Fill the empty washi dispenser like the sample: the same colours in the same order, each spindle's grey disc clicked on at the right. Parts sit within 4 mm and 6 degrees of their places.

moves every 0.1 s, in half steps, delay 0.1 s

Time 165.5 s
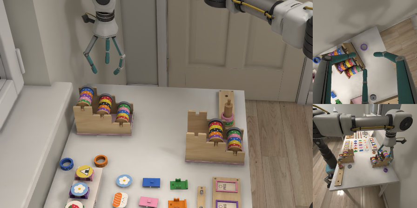C540 R452736584492600503588506548065t500461699i534520699m466520699e549661580

R493538500
R485574503
R476600505
R472620507
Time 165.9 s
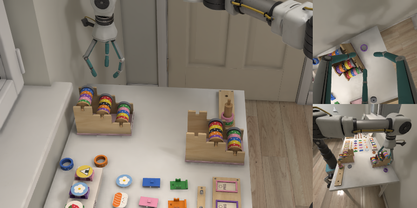C540 R451741585492600503588506548065t500461699i534520699m466520699e547663578

R472624507499500502500
R478610506
R486592502
R494564501
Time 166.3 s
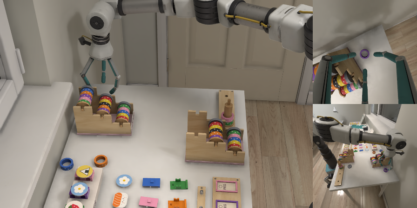C540 R446761586492600502588506548065t500461699i534520699m466520699e540672571

R500544497
R504522498
R504508498
hold
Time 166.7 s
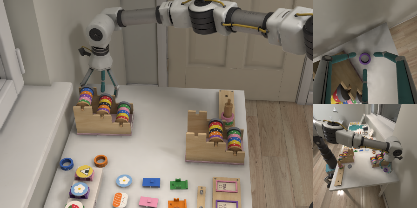C540 R445771587492600502588506548065t500461699i534520699m466520699e537677567

hold
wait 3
R506494495
hold
hold
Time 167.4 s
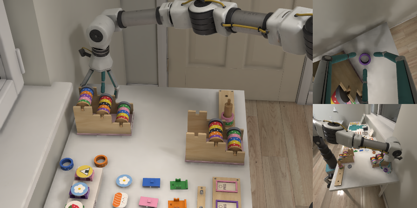C540 R445771587492600502588506548065t500461699i534520699m466520699e537677567

hold
hold
R505508496500502500500t500505500i496497500m504497500
R506520495t500511500i491495500m509494500
R508522493t500512500i490494500m510494500
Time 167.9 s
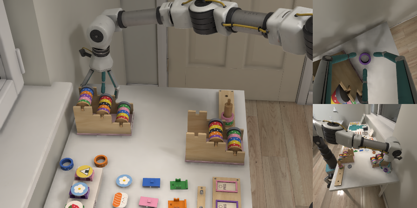C540 R445772586492600502588506547061t500464699i532518699m468519699e538677568

R506514495t500512500i490494500m510494500
Rt500502500i497499500m503498500
Rt500509498i489494497m511494497
R504496498t500516495i480488493m520489493
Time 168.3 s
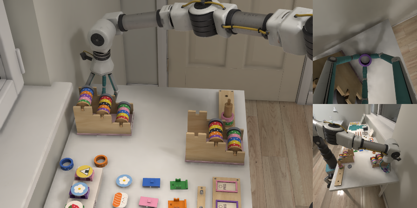C540 R446774586492600502588506547041t500474700i524514700m477513699e538679567

R504490498t500521493i474485490m525486490
R505470496500502500500m524486491
R508446496500504500500t500518494
R524414491500508500500i475484491m524485491
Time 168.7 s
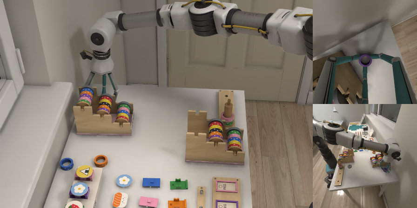C540 R446773586492600502588506547036t500477698i522513699m478513699e538678567

R548394484500512500500
R579394475500516500500
R605406467500516500500
R623430461500516500500
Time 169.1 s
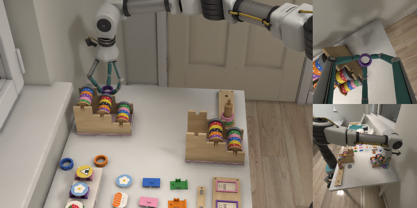C540 R453758584491600503591507540036t500477698i522513699m478513699e546670577

R634446456498514499500
R638462454498514499500
R641470454498512499500
R641474454498512499500
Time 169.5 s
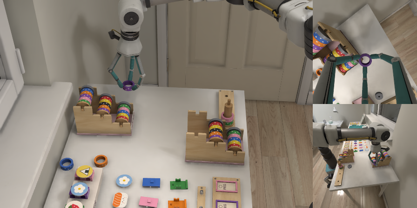C540 R474749577491600504594507533036t500477698i522513699m478513699e566664590

R642476452498512499500
R641474454498514499500
R641474454498514496500
R641476454498514496500e604480522
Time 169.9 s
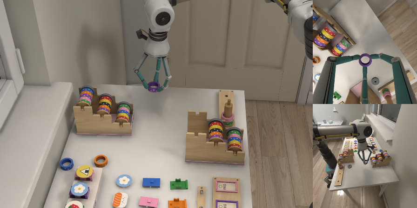C540 R497745570491599505596508526036t500477698i522513699m478513699e584660597

R641476454498514496500e603482513
R641476454498514499500e611484509
R641476454498514499500
R641476454498512499500
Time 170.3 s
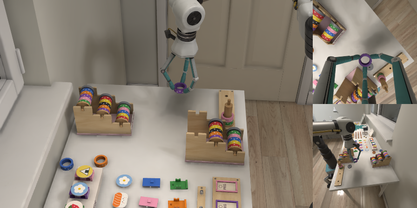C540 R519742563492600505598507518036t500477698i522513699m478513699e601657599

R638476454500512497500
R634476456500512497500e614482489
R627478459500512497500e611486484
R601482467498510499500t500517495m525486491
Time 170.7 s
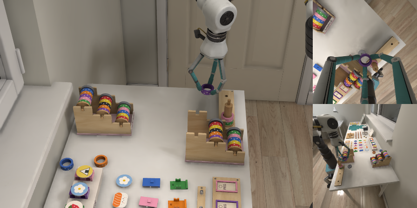C540 R539739557492600505599507512036t500477698i522513699m478513699e619653599

R574486476
R541492486498504499500
R519496492
hold
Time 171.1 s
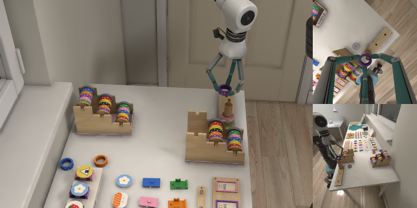C540 R553736552493600505599507508036t500477698i522513699m479513699e632652596

hold
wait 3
R498498499
R498500499
hold
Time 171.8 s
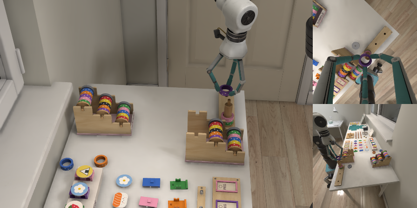C540 R553737552493600505600507507036t500477698i522513699m479513699e633652596

hold
R500498497
hold
hold
B498501500
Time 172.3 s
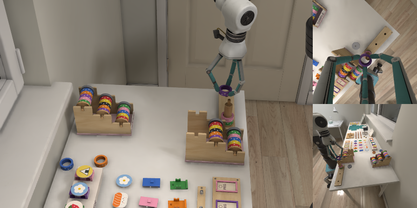C540 R553737552493600505600507507036t500477698i522513699m479513699e632652596

B491504500
B485506500
R505496496502500501500 B486506500
hold
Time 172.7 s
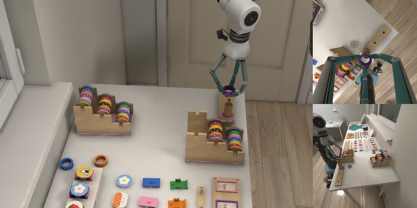C540 R557737551493600505600506507036t500477698i522513699m479513699e635652595

hold
hold
hold
hold
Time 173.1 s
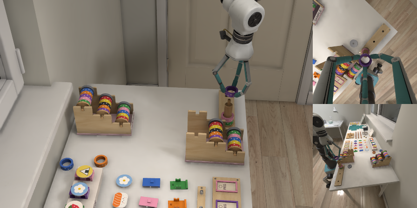C540 R558737551493600505600507507036t500477698i522513699m479513699e637652595

hold
R501496496
hold
hold
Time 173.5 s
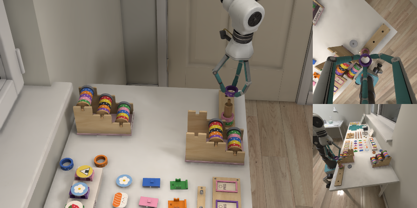C540 R558737551493600505600507507036t500477698i522513699m479513699e637652595

hold
R503510500
R502526501t500516496i475484490
R503542502
R502550501500498500500
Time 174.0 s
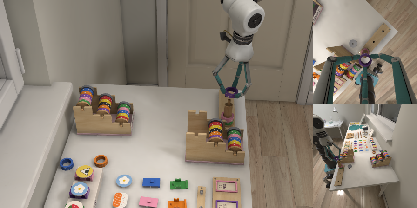C540 R558739551493600505600507507036t500476698i522513699m479513699e637652595

R501544498
R501532498
R501518498
hold
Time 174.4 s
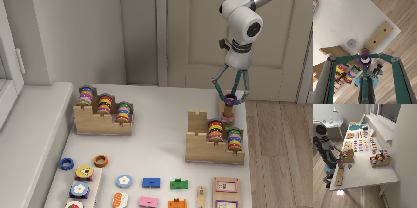C540 R558746552493600505599507508036t500476699i522512699m479513699e635651595

hold
hold
hold
R497510498
R494524498
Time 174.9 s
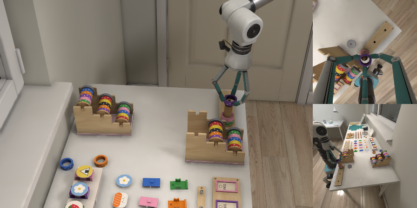C540 R558747552493600505599507508036t500476699i522512699m479513699e635651595

R494550498e478510506
R497566500e474514505
R500566500
R501552498
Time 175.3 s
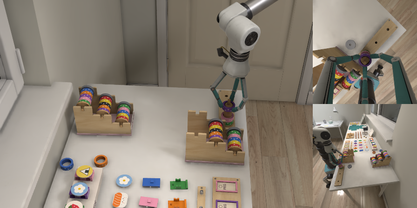C540 R557755552493600505599506508036t500476699i522512699m479513699e631652596

R501530498
hold
hold
hold
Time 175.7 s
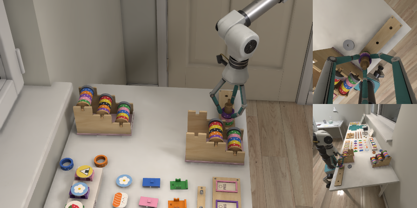C540 R557761552493600505599507508036t500476699i522512699m479513699e628653597

hold
R502502497t500509498i487493496m512493496
R501504498t500501500i500500501m500500501
R501504498t500499500i501500500m499500500
Rt500498500i501500500m499501500
Rt500498499i501500499m499501499
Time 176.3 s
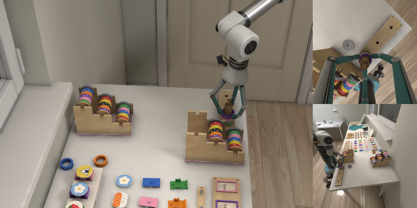C540 R557761552493600505599507508040t500475699i524513700m477514699e628653597

R502492497t500498500i502501500m498501500
R502474497t500491500i507505500m493504500
R502448497t500489501i509506501m490505501
R500412497t500490500i508505500
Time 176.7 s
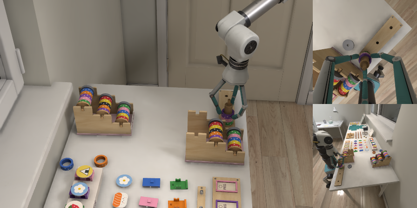C540 R557761552493600505599507508046t500471699i526515699m475515699e628653597

R495384496t500495500e538498489
R474374488500500497500t500498500m498501500
R447384477
R411422465498500496500
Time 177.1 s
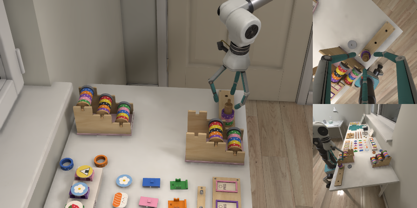C540 R557748552493600505599507508065t500461699i534519699m467519700e633652596

R384460454
R372498447498500496500
R367520446
R368532445498502499500
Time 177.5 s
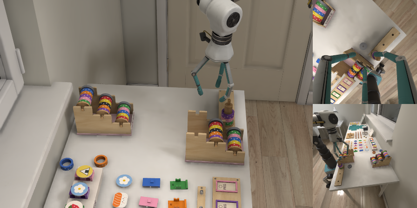C540 R543735547495600504600505508066t500460699i534520699m466520700e612655598

R370538446
R372540447497500500500
R372540447e369526458
R372540447498500499500e374524451
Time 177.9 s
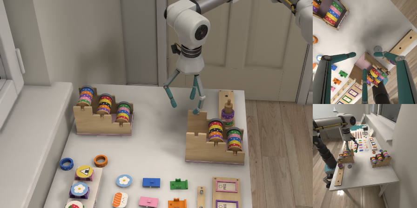C540 R518742537497600503600503507066t500460699i534520699m466520700e586661595

R372540447e378522445
R372540447500500500500e385528437
R372540447
R373540448499500502500
